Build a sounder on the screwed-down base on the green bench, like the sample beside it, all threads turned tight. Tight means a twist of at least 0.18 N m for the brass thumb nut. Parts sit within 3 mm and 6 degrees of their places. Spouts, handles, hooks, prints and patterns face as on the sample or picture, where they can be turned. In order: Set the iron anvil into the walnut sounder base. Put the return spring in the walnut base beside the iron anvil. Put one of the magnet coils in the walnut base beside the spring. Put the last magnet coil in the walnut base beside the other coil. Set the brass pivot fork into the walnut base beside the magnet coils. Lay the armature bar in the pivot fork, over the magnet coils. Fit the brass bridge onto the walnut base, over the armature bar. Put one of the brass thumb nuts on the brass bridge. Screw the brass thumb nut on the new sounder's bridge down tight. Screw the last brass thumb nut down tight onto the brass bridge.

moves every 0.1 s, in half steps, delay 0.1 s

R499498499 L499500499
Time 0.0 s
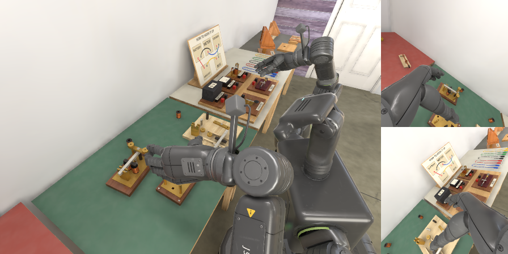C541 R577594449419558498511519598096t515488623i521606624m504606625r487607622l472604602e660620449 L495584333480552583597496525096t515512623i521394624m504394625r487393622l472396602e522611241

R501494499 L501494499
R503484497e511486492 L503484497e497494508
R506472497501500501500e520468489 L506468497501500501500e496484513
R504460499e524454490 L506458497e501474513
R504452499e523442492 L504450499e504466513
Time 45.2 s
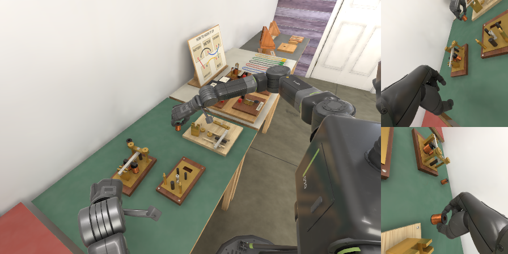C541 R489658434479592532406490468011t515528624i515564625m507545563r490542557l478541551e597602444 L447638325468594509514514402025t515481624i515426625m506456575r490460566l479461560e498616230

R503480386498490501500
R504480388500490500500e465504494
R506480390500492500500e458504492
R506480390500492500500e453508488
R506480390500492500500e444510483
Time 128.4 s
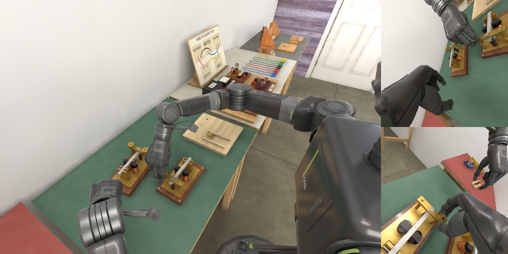C541 R480653363500600500465500406017t515530624i524561625m506563626r491540562l479539556e553609423 L447638324468594509514514402025t515481624i515426625m506456575r490460566l479461560e497616230

R503496500500534503500t502521493r500500497l500500498
R501496502498534501500t503522493m499488495l500500498
R501498502500534500500t504525491i498489496m499486494r499500497l500501498e513488513
R500498500500534500500t506527490i498487496m500485493l500501498
R500496500500534500500t507529489i497486495m500484493r500501498
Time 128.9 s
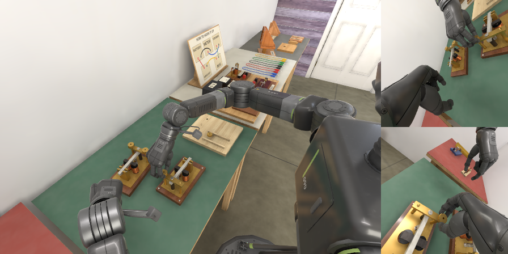C541 R480653363500600500439500421015t512531624i525561625m505562625r490540558l479541552e557607427 L447638324468594509514514402025t515481624i515426625m506456575r490460566l479461560e497616230

R500496500500534500500l500501499
R500496500500534500500t507528488r500501499l500501499
R501496502498536501500t508529488r499501499
R501498502500536503500
R500496500501532502500
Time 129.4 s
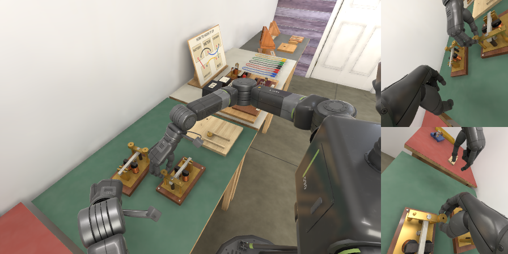C541 R480653363500600500420500440015t512531624i524561625m505562626r490541557l478542551e559607428 L447638324468594509514514402025t515481624i515426625m506456575r490460566l479461560e497616230

R500496500500520500500i497486494m500484492r500502499
hold
R500496500500502500500
R500496500
Rt510529488
hold
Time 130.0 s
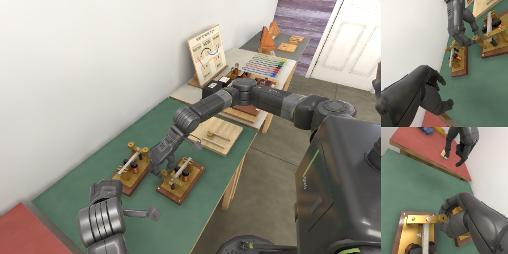C541 R480653363500600500413500450015t512531624i525560625m506562625r490543556l478542551e559607428 L447638324468594509514514402025t515481624i515426625m506456575r490460566l479461560e497616230

hold
R500496500500514500500
R500496500500528500500
R500496500500534500500
R500496500500534500500e491494495
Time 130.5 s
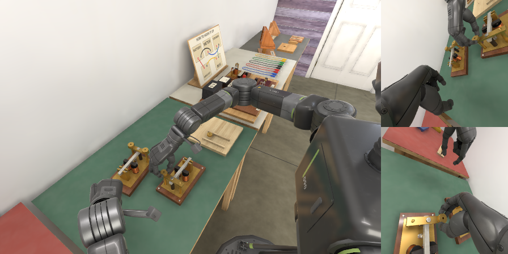C541 R480653363500600500408500461015t513531624i525560625m506562625r490543556l478542551e558607428 L447638324468594509514514402025t515481624i515426625m506456575r490460566l479461560e497616230

R501496502500534500500
R501496502501536502500t511529487
R501496502500536500500
R501496502500536500500
R500496500500534500500
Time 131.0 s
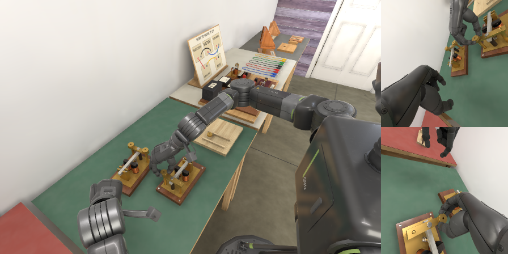C541 R480653363500600500401500487015t513531624i525560625m506562625r490543556l478542551e556607426 L447638324468594509514514402025t515481624i515426625m506456575r490460566l479461560e497616230

R501496502500532500500
R501496502500522500500
hold
hold
hold
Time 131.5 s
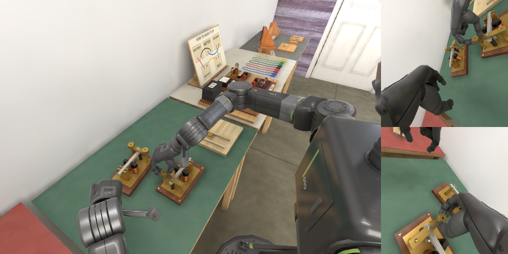C541 R480653364500600500400500509015t517531624i525561625m506561625r490543556l478542551e554608424 L447638324468594509514514402025t515481624i515426625m506456575r490460566l479461560e497616230

hold
Rt503515496i497492498m500492497
Rt499500500i500499500m500499500
Rt500499500i500501500m500501500
Rt501499499i500502499m500502499
Rt501499499m500502499
Rt501499500i500503500m500503500
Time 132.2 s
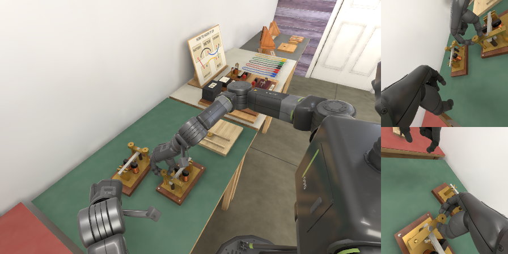C541 R479652364500600500400500509020t517528624i525563625m506563625r490543556l478542551e554608424 L447638324468594509514514402025t515481624i515426625m506456575r490460566l479461560e497616230

Rt499496500i500505500m500506500r500498504l500499503
Rm500505500r500499503
Rt498498500i499503500m500503500r500498507l501498506
Ri499501501
Rr500500504l500500503
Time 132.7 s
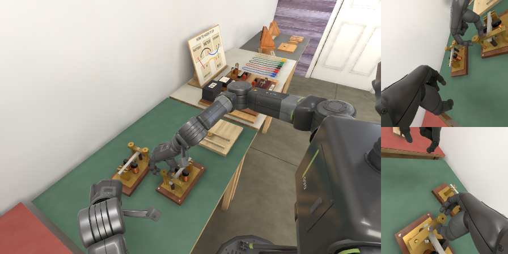C541 R479652363500600500400500509029t516524624i525568625m506569625r490541560l478540555e554608424 L447638324468594509514514402025t515481624i515426625m506456575r490460566l479461560e497616230

Rr500500502l500500502
Rr500500502l500500502
hold
hold
R503498500500494500500r500499501
R503498500502464499500
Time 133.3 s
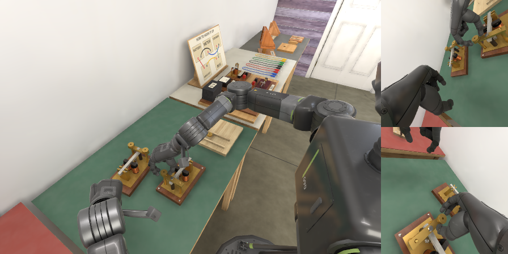C541 R479652363500600500400500507029t515524624i524568626m506569625r490541565l478539559e554608424 L447638324468594509514514402025t515481624i515426625m506456575r490460566l479461560e497616230

R503498500502430499500
R501498502500412500500
R501498502498410501500
R501496502498412501500
R502496499498414501500
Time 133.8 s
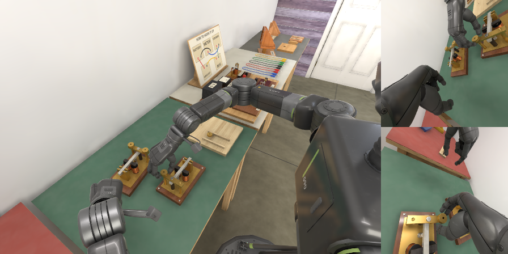C541 R480653364500600501415501447029t515524624i524568626m506569625r490540566l478539559e558606428 L447638324468594509514514402025t515481624i515426625m506456575r490460566l479461560e497616230

R502498499498412501500
R502498499500410500500
R503496498500432500500e468502472
R503496498498468501500
hold
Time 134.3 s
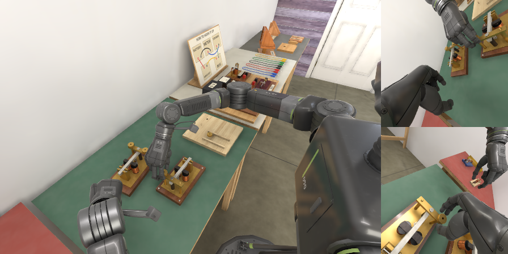C541 R479652363500600500468500405029t515524624i524568626m506569625r490540566l478539559e553607423 L447638324468594509514514402025t515481624i515426625m506456575r490460566l479461560e497616230

Ri500498500
Rt500504501i500494500m500496501
Rm500496500
Rt500504500i500494500m500495500
Rt500506500i499498500m500494500
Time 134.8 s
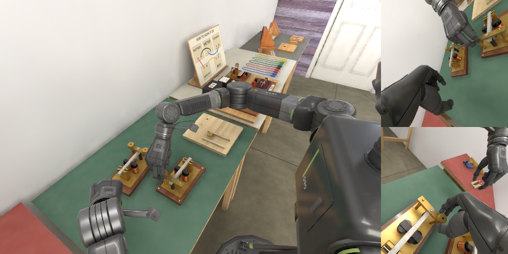C541 R480652363500600500468500405022t515527625i524563626m506565625r490540566l478539559e553608423 L447638324468594509514514402025t515481624i515426625m506456575r490460566l479461560e497616230

Rt500501500
Rm500497500
Rt500510497i499492498m500496498r500500499
Rt502522493i499487496m499491495r500500497l501500498
Rt503532487i498482493m499486492
Rm499486493r500500497l501500497
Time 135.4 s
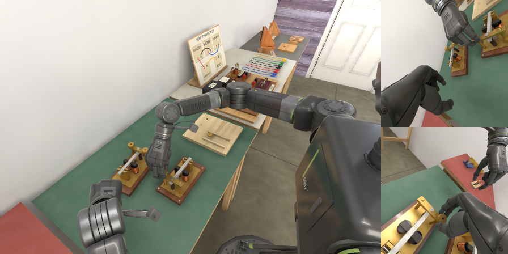C541 R480652363500600500468500405016t515530624i525561626m506561625r490540564l479540558e553608423 L447638324468594509514514402025t515481624i515426625m506456575r490460566l479461560e497616230

R502498499500508500500i496483494r500500497
R502498499500522500500m500486494r500500497l500500498
R500498500500532500500t505530488r500500497l500500498
R500498500501534502500
R500498500501534502500t508531487r500501497l500501498
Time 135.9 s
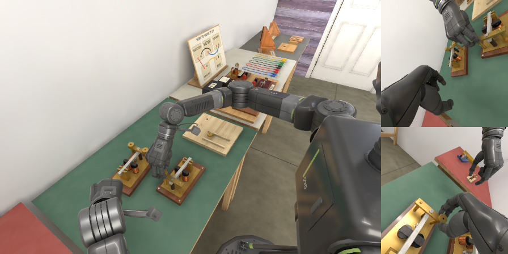C541 R480652363500600500454500411016t512530624i525561626m506562625r490540560l479540555e554607425 L447638324468594509514514402025t515481624i515426625m506456575r490460566l479461560e497616230

R500498500500536500500
R500498503500536500500t510531487m499485493l500501498
R501498502500534500500e511486511
R501498502500534500500r500501499l500501498
R501498502500534500500
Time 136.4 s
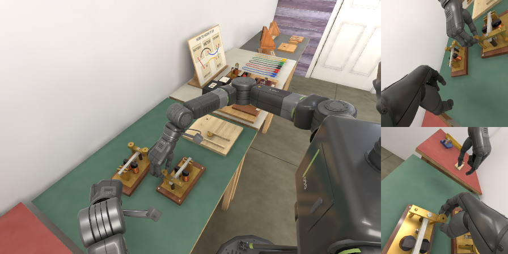C541 R480652363500600500429500429016t511530624i524560626m506562625r490540558l478541552e558605428 L447638324468594509514514402025t515481624i515426625m506456575r490460566l479461560e497616230

R501498502501534502500
R500498500501536502500t512531487i496483493r499501499
R500498500500526500500
hold
R501498502500504500500
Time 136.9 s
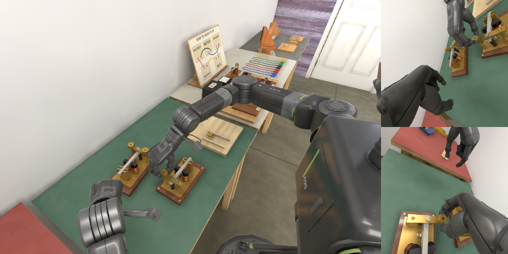C541 R480652363500600500414500450016t511530624i523560626m507562625r490542556l478542551e559604429 L447638324468594509514514402025t515481624i515426625m506456575r490460566l479461560e497616230

Rt514532487r500501499
hold
hold
R501498502500514500500
R501498504500526500500t503530487
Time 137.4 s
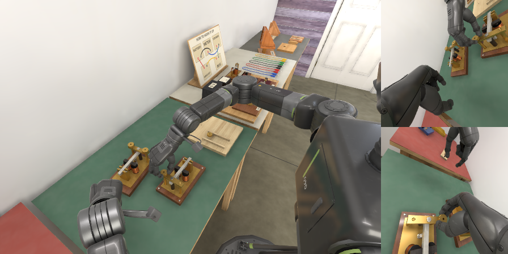C541 R480652363499600500412499453014t521531624i523560625m506562625r490543556l478542551e559605428 L447638324468594509514514402025t515481624i515426625m506456575r490460566l479461560e497616230

R501498504500532500500
R501498504502532499500t501529487i498485494m499484492
R499498506502534499500
R499498506500534500500
R501498507500534500500
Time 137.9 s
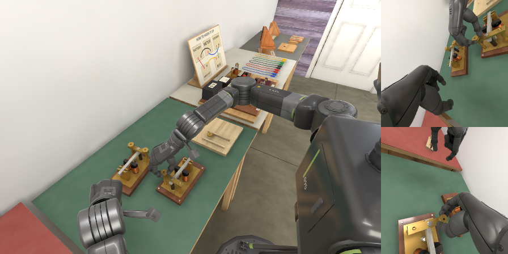C541 R480653362500600500402500478015t517530624i523558625m507563625r490543556l478542551e557606427 L447638324468594509514514402025t515481624i515426625m506456575r490460566l479461560e497616230

R501498507500532500500t505531487i498488495e488496491
R501498512503522500500t500526489m498482491
R503496513t496523490m498482491
Rt494513494i498490496m499484493
hold
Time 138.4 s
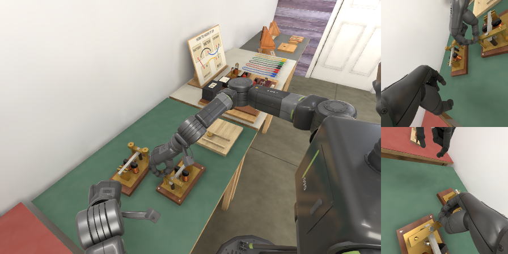C541 R479653362499600500400499492000t525548618i522554624m504561624r490543556l478542551e555605426 L447638324468594509514514402025t515481624i515426625m506456575r490460566l479461560e497616230

Ri498489496
Ri498487495
Rt493513494m500484493
hold
Ri498485494m500483493
R504498502500500500500
Rt493513493
Rt494514493i498484493m499483492
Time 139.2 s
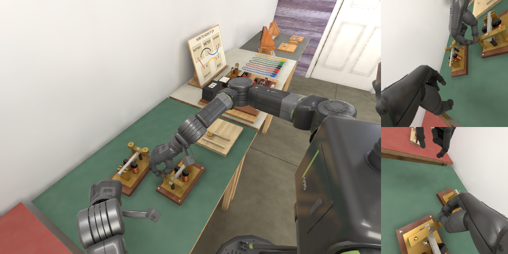C541 R478652361498600500400498492000t525549619i522555625m506559626r490543556l478542551e555605425 L447638324468594509514514402025t515481624i515426625m506456575r490460566l479461560e497616230

hold
R503498500500500500500
hold
hold
Ri499485494
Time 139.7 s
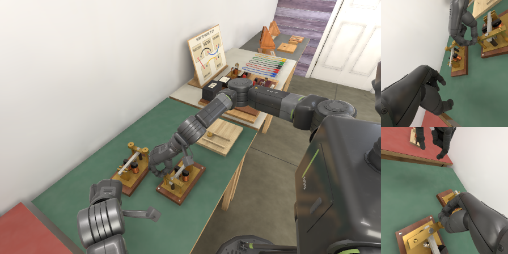C541 R478652361498600499400497492000t525549619i521555625m506557625r490543556l478542551e555606425 L447638324468594509514514402025t515481624i515426625m506456575r490460566l479461560e497616230

Rt495513492
Rt496509494i500487495m499488493r500500501l500500501
Rt494495500i502499499m500497497r500499504l500500503
Rt491479504i502512502m501508500r500498508l501498506
Rt491475504i501513502m501512500r500499505l501498507
Rt491474505i501514501m501512501
Rt491479504i501507500m500506501r500500502l500499503
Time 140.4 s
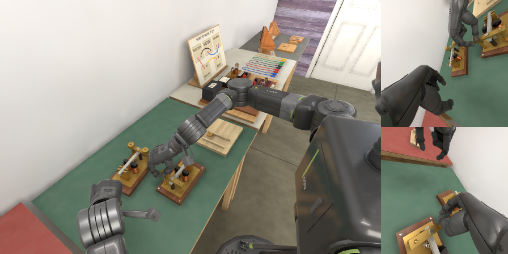C541 R478651361497600499400497492016t521534621i522566627m506566625r490541562l479540557e555605425 L447638324468594509514514402025t515481624i515426625m506456575r490460566l479461560e498616229

Rt493487502i501503499
Rt499499501r500500502
Rt502504500m500499500r500500502
Rt502506500i500499500
hold
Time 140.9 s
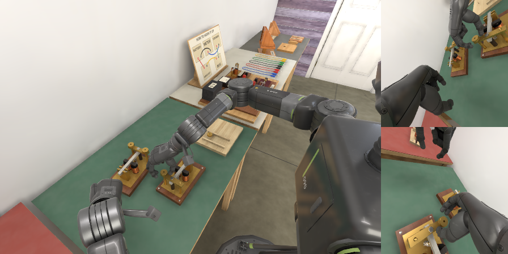C541 R478652362498600499400498493034t514520624i523570626m506569626r490541565l478539559e555606425 L447638324468594509514514402025t515481624i515426625m506456575r490460566l479461560e497616230

Rr500499501
Rt500501501i500499499
hold
R504496502m500501500
R507492509502502499500
R508486514502502496500
R506482508
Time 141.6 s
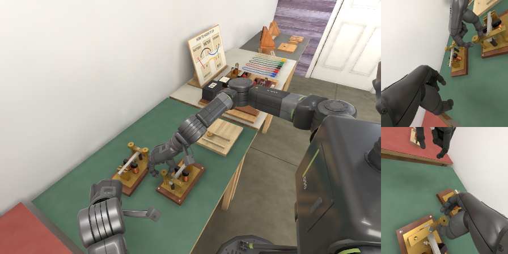C541 R479651363499600500400499493030t515524625i523569625m506569626r490540566l478539559e555605426 L447638324468594509514514402025t515481624i515426625m506456575r490460566l479461560e497616230

R502482503
R503484500
R503488500
R502492499
hold
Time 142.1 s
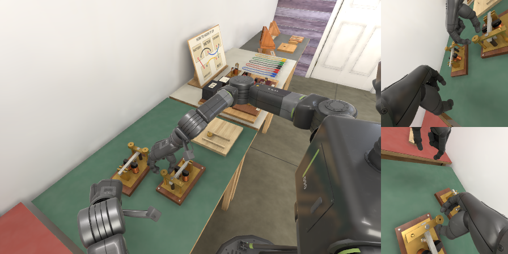C541 R480648363500600500400500493030t515524625i523569625m506570626r490540566l478539559e555603426 L447638324468594509514514402025t515481624i515426625m506456575r490460566l479461560e497616230

hold
hold
R503500500
R504500502500494500500
R504500502500468500500
R501498502500438500500
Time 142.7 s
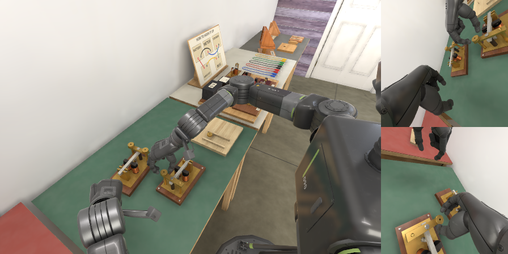C541 R480648363500600500401500484030t515524625i523569625m506570626r490540566l478539559e556603427 L447638324468594509514514402025t515481624i515426625m506456575r490460566l479461560e497616230

R501498502500422500500
R501496502500418500500
R502496499498418501500
R502498499498418501500
R502498499500418500500
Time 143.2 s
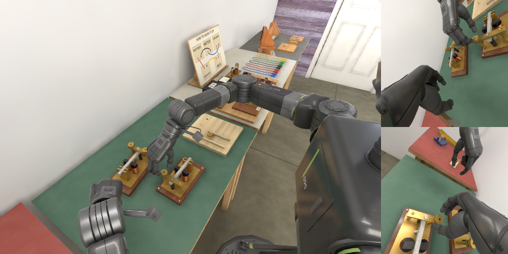C541 R480648363500600500436500423030t515524625i523569625m506570626r490540566l478539559e557604427 L447638324468594509514514402025t515481624i515426625m506456575r490460566l479461560e497616230

R502498499500422500500
R503506498498448501500
R504516499e491504492
R503520500501496502500e499502498
R503516500
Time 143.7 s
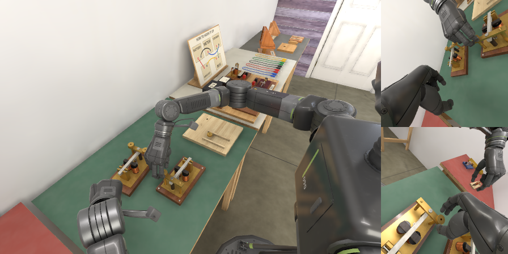C541 R479651363500600500469500405030t515524625i523569625m506570626r490540566l478539559e552606423 L447638324468594509514514402025t515481624i515426625m506456575r490460566l479461560e497616230

R503510500
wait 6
R503498500
hold
hold
Rt500502500i501499500m500498500
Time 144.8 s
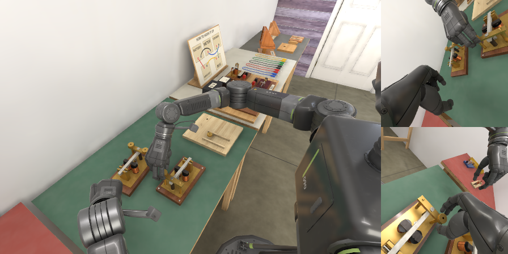C541 R480653364500600500469500405030t515524625i523569625m506570626r490540566l478539559e553607423 L447638324468594509514514402025t515481624i515426625m506456575r490460566l479461560e497616230

R502498499t501507499i500498500m500497499r500500499
Rt500503500i500499500m500498500
Rt500505500i500496500m500495500
R502498499t500499500i500496500
Ri500496500m500495500r500500501
Ri500496500m500499500
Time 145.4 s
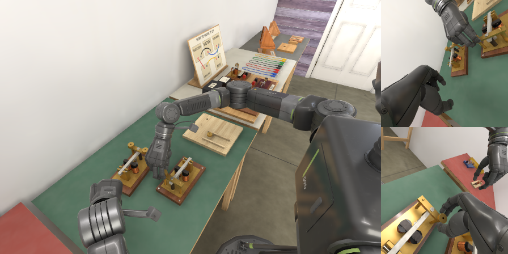C541 R480653363500600500469500405021t515528625i524564625m506564626r490540566l478539559e552607423 L447638324468594509514514402025t515481624i515426625m506456575r490460566l479461560e497616230

Ri500496500
Ri500495500
Rt500509498i499497499m500495498r500501499
Rt501517495i499494497m499491496r500500497l501500497
R503498500500502500500i499494497
R503498500500514500500t501518495i499492497m499491497r500500497
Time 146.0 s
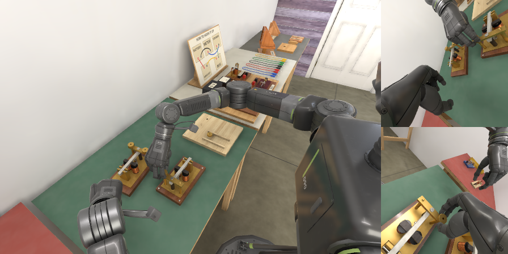C541 R480653363500600500468500405017t516529624i524561625m506562625r490540564l479539557e553607423 L447638324468594509514514402025t515481624i515426625m506456575r490460566l479461560e497616230

R503498500500526500500t501520494i498490497m500490496r500500497l501501497
R503496500500532500500r500500497
R500496500500534500500t503521493m500488495r500500497
R500498500500534500500t505522493i498490497r500500497l500500498
R501498502500534500500t506525491i498489496m499486494l500500498
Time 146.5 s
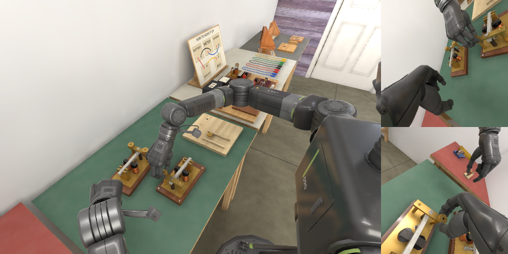C541 R480653363500600500447500415016t512530624i524560625m507563625r490540560l479540554e555606426 L447638324468594509514514402025t515481624i515426625m506456575r490460566l479461560e498616230

R500496503500534500500t508528489i498488495m499484493r500501497l500500498
R500496503500534500500t509529489i498487495l500501498
R500496503501536502500t510529489m499484493
R501496502501536502500t511529488r500501499l500501499e505488506
R498496501501536502500
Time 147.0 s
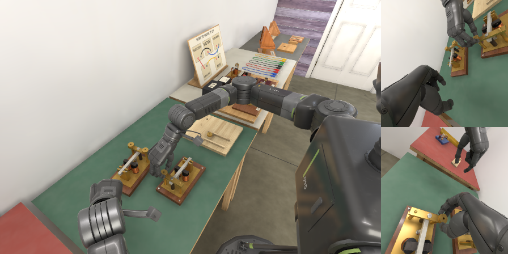C541 R480653363500600500424500435014t509532623i525559625m506563625r490541557l479541551e558605428 L447638324468594509514514402025t515481624i515426625m506456575r490460566l479461560e497616230

R498496501498532501500t514528489i496488495m500483492r499502499l500501500
R498496501498522501500
Rt516528488
hold
Rt517529488i495488495
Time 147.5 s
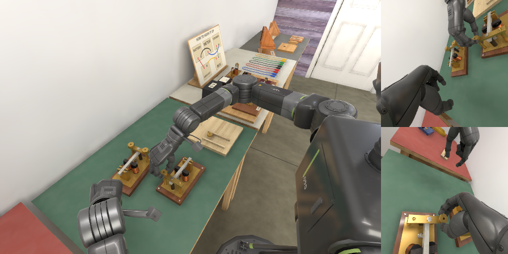C541 R480653363500600499413500450014t508532623i526558624m508563625r490543556l478542551e559604429 L447638324468594509514514402025t515481624i515426625m506456575r490460566l479461560e497616230

hold
Rt518529488i496487495m498482492
hold
Rt516530487i497483493m497485492
hold
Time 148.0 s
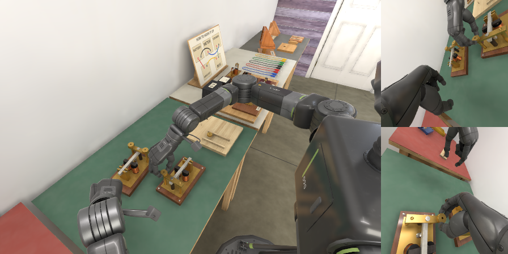C541 R479653364500600499413499450015t513531624i525561625m507560625r490543556l478542551e559604429 L447638325468594509514514402025t515481624i515426625m506456575r490460566l479461560e497616230

R505498496502506499500m498486493
R505498496502518499500m500489495
R507498492500526500500i496480492m501494498
R507498492500528500500
R505498491500528500500
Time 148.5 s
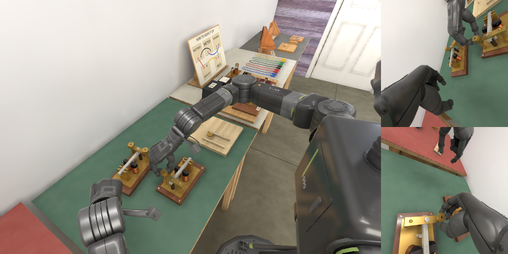C541 R479653364499600500407499464013t514532624i523563626m505556623r490543556l478542551e558604429 L447638325468594509514514402025t515481624i515426625m506456575r490460566l479461560e497616230

R505498491499530498500
R505498491499530498500
R505498491499530498500e486498488
R506498488500528500500
R505498486500528500500m500498499
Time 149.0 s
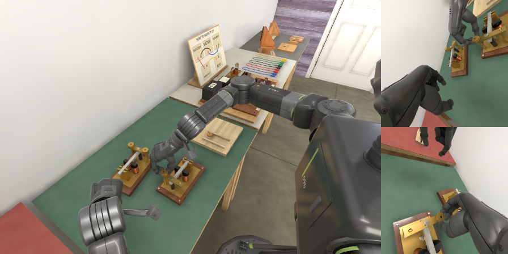C541 R479653365499600500401499490009t514533623i522563626m505552622r490543556l478542551e557604427 L447638325468594509514514402025t515481624i515426625m506456575r490460566l479461560e498616230

R503496485499522498500i498478491
Rm500502501
hold
hold
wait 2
R502498496500500500500
